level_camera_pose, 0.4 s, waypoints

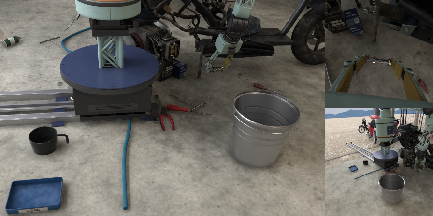R 378 881 1739, -14 93 34, 93 0 37, 98. Base. Camera 1013, 3 56 82, 100 -6 0
R594720685486593534593500537098 B500500500

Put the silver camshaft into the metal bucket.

R601703653493597525599504514080
